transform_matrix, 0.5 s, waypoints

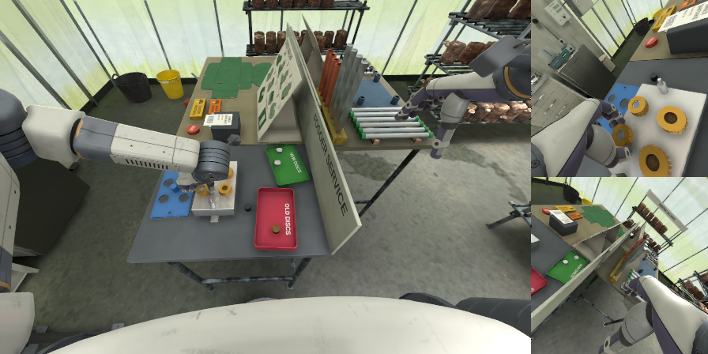R 398 -345 311, 0 0 -100, 100 0 0, 96, tips 15 -12 123, 21 106 124, 4 106 125, -13 107 122, -28 104 102. L 483 152 62, 0 0 -100, -57 -82 0, 39, tips 15 -20 125, 24 -73 125, 6 -74 125, -10 -40 66, -21 -40 60. Base. Head -6 52. Camera 125 -8 556, 61 -6 -79, -10 -99 0
right matrix: 0.000 1.000 0.000 0.398 1.000 0.000 0.000 -0.345 0.000 0.000 -1.000 0.311; gripper: 0.096; thumb: 0.015 -0.012 0.123; index: 0.021 0.106 0.124; middle: 0.004 0.106 0.125; ring: -0.013 0.107 0.122; little: -0.028 0.104 0.102
left matrix: 0.819 -0.574 0.002 0.483 -0.574 -0.819 0.000 0.152 0.001 -0.001 -1.000 0.062; gripper: 0.039; thumb: 0.015 -0.020 0.125; index: 0.024 -0.073 0.125; middle: 0.006 -0.074 0.125; ring: -0.010 -0.040 0.066; little: -0.021 -0.040 0.060
base: 0.000 0.000 0.000
head: -0.102 0.909

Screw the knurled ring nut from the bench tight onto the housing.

left matrix: 0.618 -0.786 0.002 0.483 -0.786 -0.618 0.000 0.152 0.001 -0.001 -1.000 0.062; gripper: 0.020; thumb: 0.017 -0.041 0.119; index: 0.023 -0.062 0.123; middle: 0.006 -0.063 0.123; ring: -0.010 -0.040 0.064; little: -0.021 -0.040 0.058
